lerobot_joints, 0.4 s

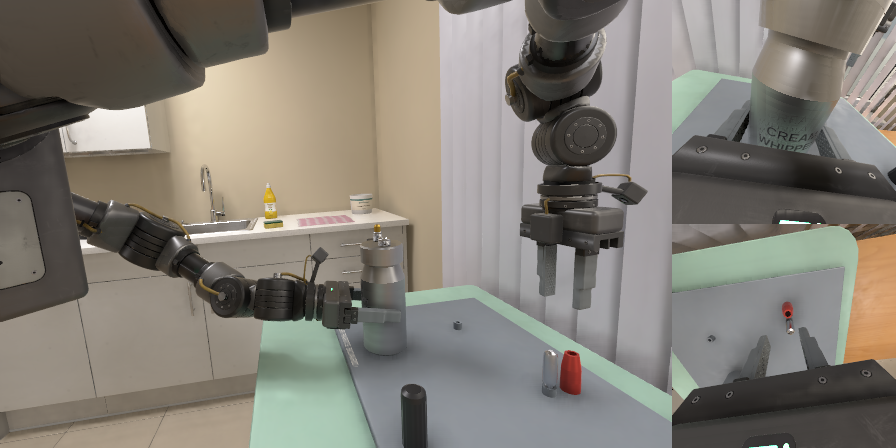R joints 112 52 -132 74 -70 20 -27, 545 -546 154, 0 0 -100, -68 -73 0, 41. L joints 58 -9 -110 68 27 -21 -113, 545 -283 91, 54 -83 -13, -84 -55 0, 79. Torso joints 779. Base. Camera 12 -521 339, 83 53 -16, 53 -84 -6
{"right_j1.pos": 112.0, "right_j2.pos": 51.7, "right_j3.pos": -132.1, "right_j4.pos": 73.5, "right_j5.pos": -70.3, "right_j6.pos": 19.5, "right_j7.pos": -26.9, "right_grip.pos": 38, "left_j1.pos": 58.0, "left_j2.pos": -9.0, "left_j3.pos": -110.0, "left_j4.pos": 67.8, "left_j5.pos": 27.1, "left_j6.pos": -21.4, "left_j7.pos": -112.8, "left_grip.pos": 72, "t1.pos": 778.8, "forward.pos": 0.0, "left.pos": 0.0, "turn_left.pos": 0.0}

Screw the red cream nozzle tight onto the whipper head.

{"right_j1.pos": 101.8, "right_j2.pos": 52.9, "right_j3.pos": -126.5, "right_j4.pos": 67.8, "right_j5.pos": -67.0, "right_j6.pos": 16.2, "right_j7.pos": -29.4, "right_grip.pos": 38, "left_j1.pos": 58.0, "left_j2.pos": -9.0, "left_j3.pos": -110.0, "left_j4.pos": 67.8, "left_j5.pos": 27.2, "left_j6.pos": -21.4, "left_j7.pos": -112.8, "left_grip.pos": 63, "t1.pos": 778.2, "forward.pos": -0.1, "left.pos": 0.0, "turn_left.pos": 0.0}
